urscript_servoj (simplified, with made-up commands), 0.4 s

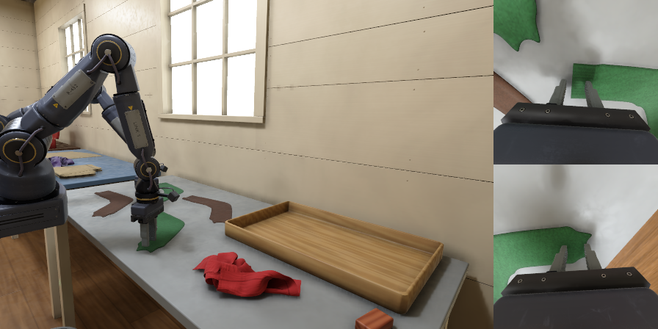R joints 21 36 -21 121 -18 13 36, 313 -389 827, 0 0 -100, -83 -55 0, 33. L joints -35 71 -7 81 -15 40 47, 466 -82 827, 0 -2 -100, 3 -100 2, 36. Torso joints 570. Base. Camera -82 -1177 1208, 71 69 -17, 70 -72 3
right: servoj([0.3670, 0.6230, -0.3655, 2.1132, -0.3073, 0.2298, 0.6306])
right: rq_move(179)
left: servoj([-0.6056, 1.2335, -0.1150, 1.4119, -0.2690, 0.6928, 0.8147])
left: rq_move(172)
set_torso([0.570])
set_base([0.000, 0.000, 0.0000])

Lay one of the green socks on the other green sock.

right: servoj([0.3737, 0.6375, -0.3642, 2.1111, -0.3068, 0.2164, 0.6291])
left: servoj([-0.6032, 1.2415, -0.1163, 1.4115, -0.2698, 0.6851, 0.8145])
set_base([0.000, 0.000, 0.0001])
